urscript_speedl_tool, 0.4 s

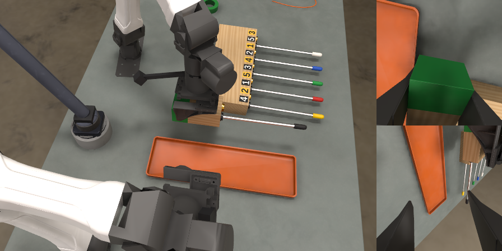R -9 609 230, 35 67 65, 0 -70 71, 75. L -12 692 472, 4 99 -9, 15 9 98, 60. Camera 781, 1 85 52, 100 -1 0

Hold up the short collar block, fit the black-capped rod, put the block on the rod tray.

speedl(in_tool([0.106, 0.110, 0.038, -0.53, -0.25, 0.07]), a=5) # right
rq_move(0) # right
speedl(in_tool([0.143, -0.035, -0.040, 0.38, -0.15, 0.41]), a=5) # left
rq_move(86) # left
